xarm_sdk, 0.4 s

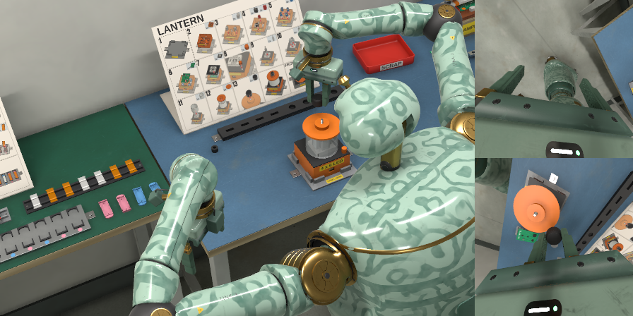R 512 -223 182, -1 0 -100, 95 32 -1, 29. L 350 299 217, 0 0 -100, 32 -95 0, 110. Base. Camera -483 887 1471, 54 -46 -71, -69 -72 -7
right.set_servo_cartesian([511.8, -223.4, 182.2, -179.4, -0.2, 109.0])
right.set_gripper_position(220)
left.set_servo_cartesian([350.0, 299.1, 217.4, 179.8, 0.0, 18.9])
left.set_gripper_position(850)
base.move(0.0, 0.0, 0.0)

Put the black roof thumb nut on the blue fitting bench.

right.set_servo_cartesian([531.3, -238.2, 168.6, -179.6, 0.2, 74.3])
right.set_gripper_position(197)
left.set_servo_cartesian([349.9, 299.1, 217.4, 179.8, 0.0, 18.9])
base.move(0.0, 0.1, 0.0)
